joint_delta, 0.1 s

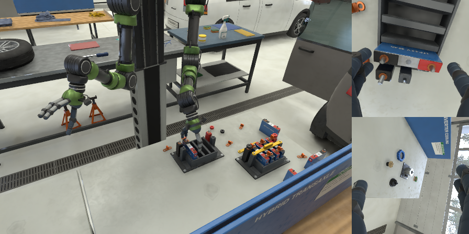R joints 61 5 126 0 -109 -1, 337 -673 387, 44 -76 -47, 24 -41 88, 126, tips 0 -75 146, 12 74 147, -12 74 147. L joints -44 19 71 -28 -60 -131, 509 -135 125, 0 -1 -100, 100 -7 0, 112, tips 0 65 146, 12 -64 147, -12 -64 147. Torso joints 841. Base. Camera 1108 -736 911, -62 51 -60, 62 79 3

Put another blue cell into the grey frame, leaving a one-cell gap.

R500500502500499500500i500500500m500500500 L536442625476399546482t500489500i500510499m500510499
